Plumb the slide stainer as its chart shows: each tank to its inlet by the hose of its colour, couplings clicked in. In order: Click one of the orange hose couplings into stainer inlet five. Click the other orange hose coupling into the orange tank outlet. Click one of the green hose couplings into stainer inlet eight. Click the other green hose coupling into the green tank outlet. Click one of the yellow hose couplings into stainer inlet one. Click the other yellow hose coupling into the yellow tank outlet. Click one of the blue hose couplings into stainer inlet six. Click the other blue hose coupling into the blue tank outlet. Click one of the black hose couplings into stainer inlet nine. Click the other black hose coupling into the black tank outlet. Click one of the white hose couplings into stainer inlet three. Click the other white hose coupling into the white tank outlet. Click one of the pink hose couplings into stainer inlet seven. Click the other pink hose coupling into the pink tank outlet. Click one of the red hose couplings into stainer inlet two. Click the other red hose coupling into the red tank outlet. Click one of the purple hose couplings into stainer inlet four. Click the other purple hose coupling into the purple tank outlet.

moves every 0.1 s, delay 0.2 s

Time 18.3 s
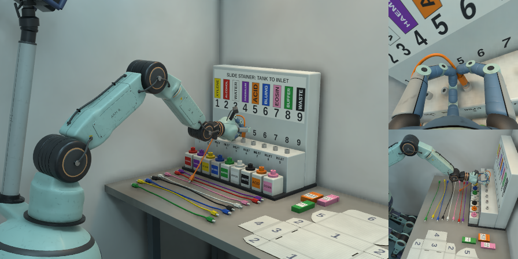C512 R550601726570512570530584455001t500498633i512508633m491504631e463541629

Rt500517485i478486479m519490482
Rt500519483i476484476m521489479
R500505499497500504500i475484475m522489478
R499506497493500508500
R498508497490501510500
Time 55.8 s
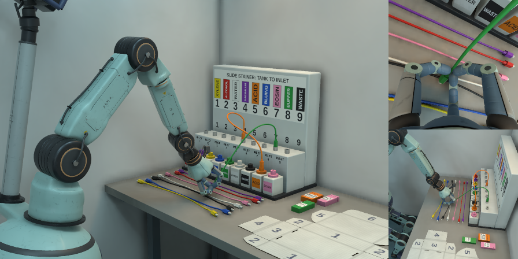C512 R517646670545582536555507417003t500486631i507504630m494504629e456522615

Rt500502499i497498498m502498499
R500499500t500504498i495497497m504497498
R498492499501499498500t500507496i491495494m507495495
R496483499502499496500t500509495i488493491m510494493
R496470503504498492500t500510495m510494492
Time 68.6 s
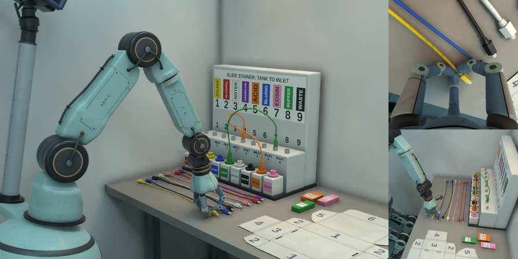C512 R512653628518598509573493432002t500495633i514508632m497505632e460518602

R503457496511517488500t500509493i489494492m512491490
R508449491513521486500t500506496i493497496m508493494
R513446487515523485500t500504497i496498497m505495496
R517450485515522486500
R519455483514520488500t500505496i495498496m506494495
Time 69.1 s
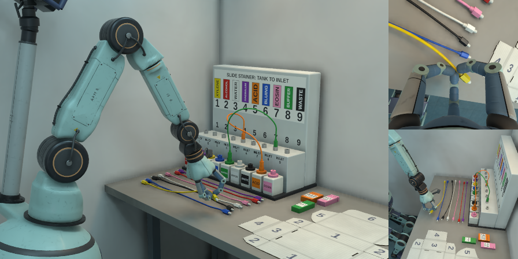C512 R516629624545587519544498410002t500494633i514508633m496504633e442504591

R522456481514519490500t500506496i494497496m507494495
R522454481515519490500i493497496m508493494
R522452481515518490500t500507495i492497495m508493493
R518453486515515490500t500508495i492496495m509492493
R503459503515510493500t500508494i491496494m510492492
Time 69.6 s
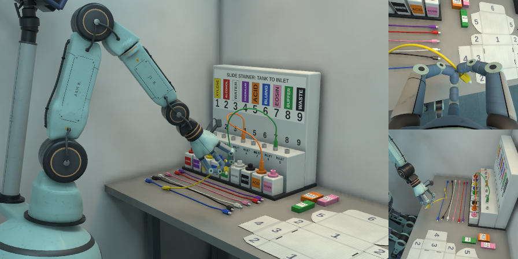C512 R528603615568570520510519402002t500494633i515507632m497504633e426498583

R485469521515504496500t500509494i490495493m510492491
R471484534514499500500t500507495i492496495m509493493
R463497542513496504500t500505497i495498497m505495496
R460503547512494506500i496498497
R458504549511493507500
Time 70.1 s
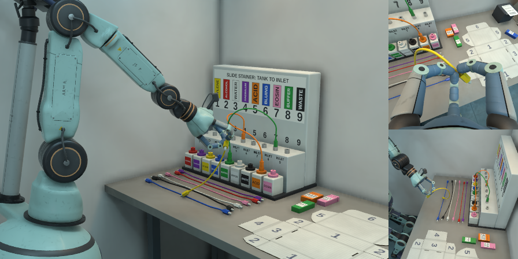C512 R519589627573560533505544410002t500494633i515508633m497504633e414496577

R457504548511492507500i494498496m506494495
R457505548510491507500i495498497
R457504549510491507500
R457505551509490507500
R461505552508490506500
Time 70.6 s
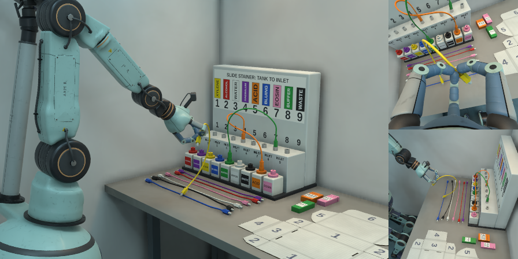C512 R497591652560559554510561422003t500494634i515508632m497505633e414496573

R466504554509491506500
R476504559509493505500
R486504562509494503500
R498504563509496501500
R506504562510498500500m505494495
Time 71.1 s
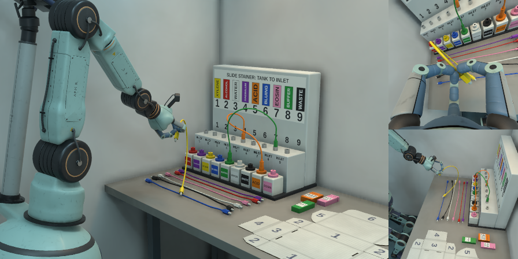C512 R483593683546554570513574434002t500494634i514507632m497505633e425498584

R510504563511499500500i498499499m506493495
R511505563511500499500t500506496i498499499
R512505563511500498500t500507495i497499498m507493494
R513505562512500497500i496498498m507493493
R513505558512500496500t500508494i496498497m508492492
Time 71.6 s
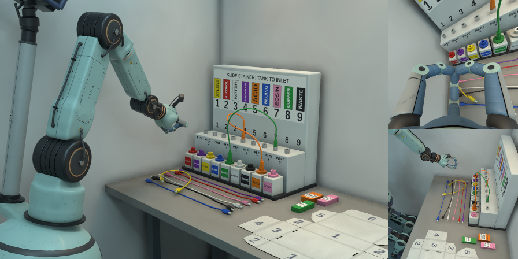C512 R487594713546541579514584448000t500494634i511506630m497505633e436509609

R514505554511501496500t500507495i497499498m506493494
R515505547510501497500t500503498i501501501m502496498
R516505539509501497500t500502498
R518505534508502497500m502497498
R519505531507502496500m502497497
